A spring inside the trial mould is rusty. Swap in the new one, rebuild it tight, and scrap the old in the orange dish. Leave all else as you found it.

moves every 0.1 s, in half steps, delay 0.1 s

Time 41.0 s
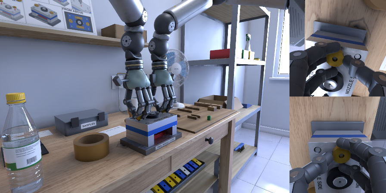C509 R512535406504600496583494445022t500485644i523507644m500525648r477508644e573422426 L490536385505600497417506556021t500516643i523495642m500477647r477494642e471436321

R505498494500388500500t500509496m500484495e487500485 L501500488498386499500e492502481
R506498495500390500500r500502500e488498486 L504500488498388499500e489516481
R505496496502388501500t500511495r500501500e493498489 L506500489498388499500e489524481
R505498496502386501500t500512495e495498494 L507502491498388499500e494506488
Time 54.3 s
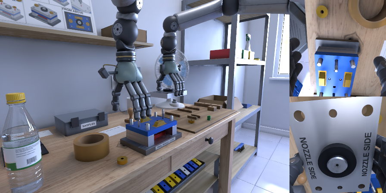C509 R527525453500600499570499429104t500438645i523559647m500559647r477559647e597428446 L484530377500600499430500571118t500569645i523433647m500433647r477433647e470425312

R517576531503502500500 L561502555501500498500
R507574511 L556502551
R500560497 L546502538
R501542493 L533500526
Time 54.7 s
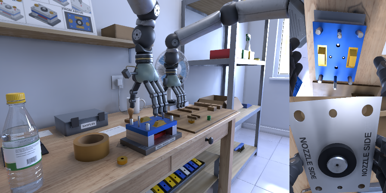C509 R530543462500600500569500427104t500438645i523559647m500559647r477559647e597438448 L498531391500600500430500571118t500569645i523433647m500433647r477433647e476427327

R502526494 L519498515
R501516496t500546496i500475500m500475500r500474500
R502510497t500522501i500488501m500488501r500488501
Rt500499500i500500501m500500501r500500501
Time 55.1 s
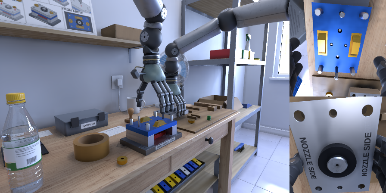C509 R530552462500600500569500427104t500438645i523559647m500559647r477559646e595443448 L503531395500600500430500571118t500569645i523433647m500433647r477433647e479427331

R502500497i500501500m500501500r500501500
hold
R501480498t500500501m500501500r500501500
R501452498i500501500
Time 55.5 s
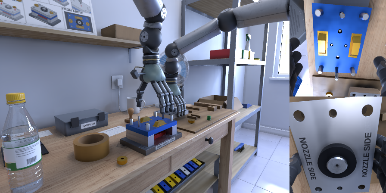C509 R530552462500600500569500427108t500435645i523561647m500561646r477561646e595444448 L502531395500600500430500571118t500569645i523433647m500433647r477433647e479428331

R502424491t500496500i500505500m500505500r500505500
R503410480t500494499i500507500m500506500r500506500
R506414456t500496499i500504500m500504500r500504500
R511436430498498499500
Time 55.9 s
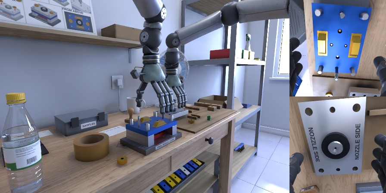C509 R530538460499600500569501427115t500433645i523566646m500566646r477566646e598435448 L502531395500600500430500571118t500569645i523433647m500433647r477433647e478428331

R515462413
R516482404498498499500
R517496409500496500500t500501500
R514498423500496500500t500501500
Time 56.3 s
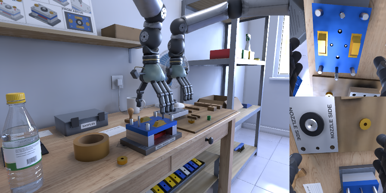C509 R533528443500600500570500428119t500431645i523567646m500567646r477567646e603429449 L502531395500600500430500571118t500569645i523433647m500433647r477433647e478428331

R510498442
R506500459498498499500
R503500477t500499500
R503498490
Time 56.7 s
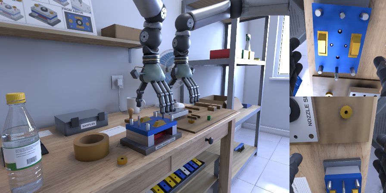C509 R536528430500600501571501430118t500432645i523567646m500567646r477567646e602429448 L502531395500600500430500571118t500569645i523433647m500433647r477433647e479428331

hold
hold
hold
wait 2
R500498497 L500498497
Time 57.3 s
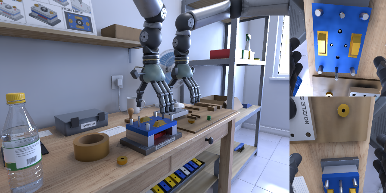C509 R536528429500600500571500430119t500431645i523567646m500567646r477567646e602429448 L502531395500600500430500571118t500569645i523433647m500433647r477433647e479428331

R498498496
hold
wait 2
Ri500502500r500502500
Rt500498501i500509497m500502501r500512497
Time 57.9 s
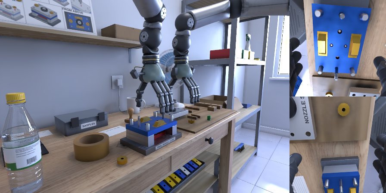C509 R536528428500600500571500430119t500431645i523567646m500567646r477567646e602429448 L502531395500600500430500571118t500569645i523433647m500433647r477433647e478428331

Rt500495500i500525490m500505500r500521492
Rt500494500i500527488m500506500r500527487
Ri500522488r500521489
Rr500513492
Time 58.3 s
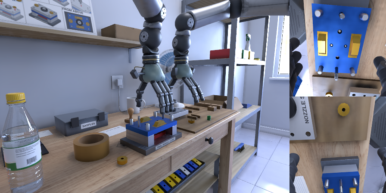C509 R536528428500600500571500430126t500426645i523592637m500573646r477591637e602429448 L502531395500600500430500571118t500569645i523433647m500433647r477433647e478428331

Ri500508494r500508494
hold
Rt500501500m500499500
Rt500504500m500496500 L501514498
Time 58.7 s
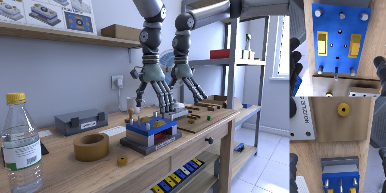C509 R536528428500600500571500430126t500425645i523603629m500574646r477601630e602429448 L502531395500600500430500571118t500569645i523433647m500433647r477433647e478428331

Rt500508500m500493500 L503538500498500499500
Rt500510500m500491500 L503556500497500498500
Rt500511500m500490500 L503562500m500499500e506536522
Rt500509500m500489500 L500554500498500499500t500496500i500503500m500503500r500503500
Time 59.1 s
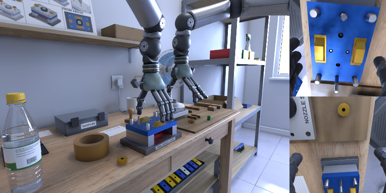C509 R536528428500600500571500430114t500433645i523603629m500565647r477602629e602429448 L503540395501600498430502571118t500569645i523433647m500433647r477433647e479432334

Rt500507500m500489500 L501538498t500493500i500507500m500507500r500507500
Rt500506500m500489500 L501522496t500490500i500510500m500510500r500510500
Rt500506500m500489500 L500508497i500510500m500510500r500510500
Rt500507500m500489500 Lt500502500i500499500m500498500r500499500
